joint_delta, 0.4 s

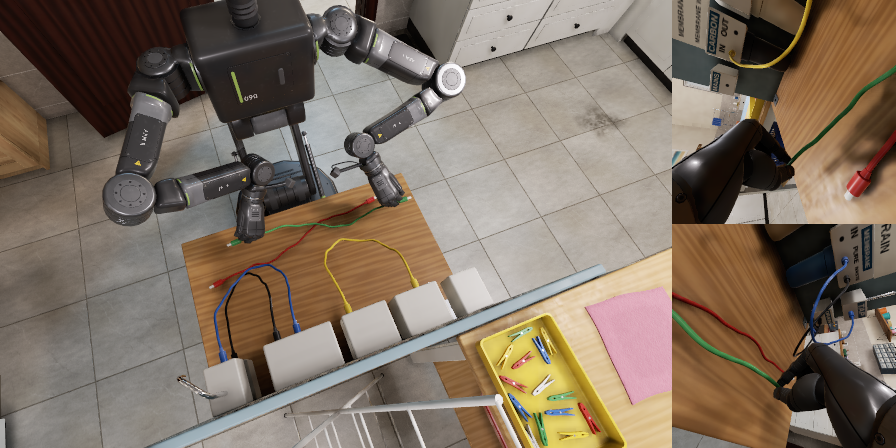R joints 91 27 -120 129 43 -106 103, 359 -177 74, -5 -49 -87, 100 -9 0, 0, tips 15 39 125, 16 55 126, 7 44 64, -10 41 57, -22 41 52. L joints 60 56 -89 132 10 -96 64, 402 273 74, 12 50 -86, -99 8 -9, 0, tips 14 -37 125, 16 -53 126, 6 -45 62, -10 -43 56, -22 -42 51. Torso joints 291. Base. Camera 777 -79 1048, -35 15 -93, 35 94 2

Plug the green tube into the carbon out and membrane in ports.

R598621555536516696289500t505541477i510457473m500500499r500502498l500501499 L518625490573370734488501t503472489i505529486m500500501r500500500l500500500 T501 B500500500
